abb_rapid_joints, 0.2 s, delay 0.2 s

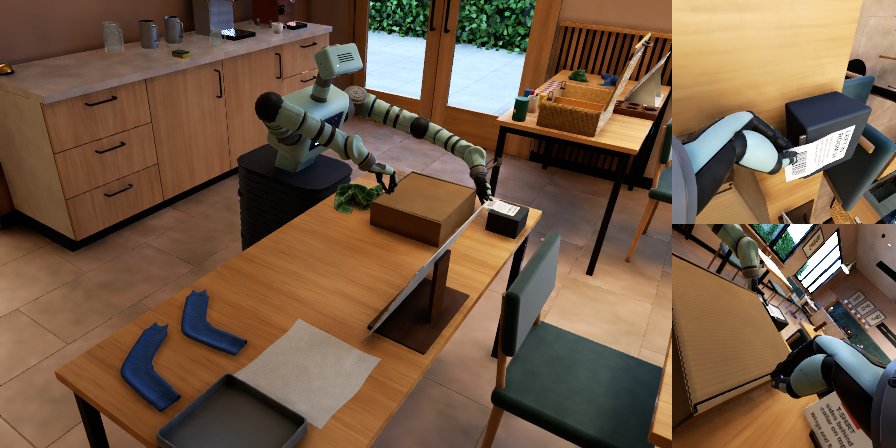R joints 157 84 -147 125 66 -20 64, 552 -214 162, 18 11 -98, 85 49 21, 0, tips 12 36 104, 18 42 105, 3 43 105. L joints 86 35 -56 42 -86 48 -58, 812 93 76, 64 -77 0, 0 0 100, 0, tips 13 -35 104, 18 -41 105, 2 -43 105. Torso joints 113. Base. Camera 1295 -1673 968, -47 73 -50, 83 56 2
T_ROB_R: MoveAbsJ [156.7,84.5,-147.5,124.5,66.3,-20.1,64.2], vmax, fine, tool0;
T_ROB_R: g_MoveTo 0.0;
T_ROB_R: Set_thumb [11.9,35.7,103.6];
T_ROB_R: Set_index [18.5,42.3,105.3];
T_ROB_R: Set_middle [3.4,42.5,105.2];
T_ROB_L: MoveAbsJ [86.4,35.4,-55.9,42.3,-86.2,48.2,-57.5], vmax, fine, tool0;
T_ROB_L: g_MoveTo 0.0;
T_ROB_L: Set_thumb [12.6,-35.2,103.7];
T_ROB_L: Set_index [17.9,-41.4,105.2];
T_ROB_L: Set_middle [2.4,-42.9,104.6];
Set_torso [113.3];
Set_base [0.0,0.0,0.0];

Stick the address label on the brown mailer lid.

T_ROB_R: MoveAbsJ [156.6,84.4,-147.5,124.5,66.2,-20.1,64.2], vmax, fine, tool0;
T_ROB_R: Set_thumb [12.0,38.6,102.6];
T_ROB_R: Set_index [17.9,39.4,104.3];
T_ROB_R: Set_middle [3.5,42.0,105.0];
T_ROB_L: MoveAbsJ [87.0,36.2,-56.3,43.5,-86.5,48.6,-56.2], vmax, fine, tool0;
T_ROB_L: Set_thumb [17.8,-65.6,84.8];
T_ROB_L: Set_index [14.6,-17.7,91.3];
T_ROB_L: Set_middle [4.4,-32.2,98.5];
Set_base [0.0,0.1,0.0];
